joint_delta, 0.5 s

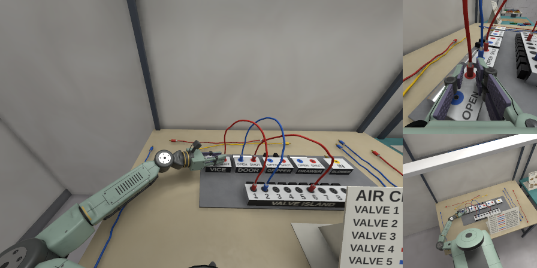R joints -84 82 93 122 39 32 63, 701 -63 79, 39 -89 -25, -91 -40 -1, 23. Torso joints 618. Base. Camera 244 2 516, 82 2 -57, 3 -100 0

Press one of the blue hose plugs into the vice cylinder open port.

R570588432366458724509517 B500500500
